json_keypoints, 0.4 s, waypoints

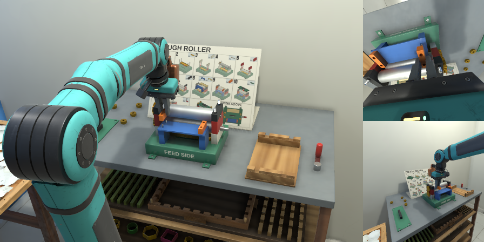R 523 -115 156, 20 -8 -98, 34 94 0, 13. Base. Camera -545 -185 737, 86 1 -50, -2 -100 -5
{"arm": {"points": [499.0, -106.1, 273.5, 517.1, -130.7, 156.3, 528.3, -99.8, 156.2]}, "base": [0.0, 0.0, 0.000]}

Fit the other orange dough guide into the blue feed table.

{"arm": {"points": [498.7, -105.7, 263.1, 519.0, -124.4, 145.9, 525.9, -105.3, 145.8]}}
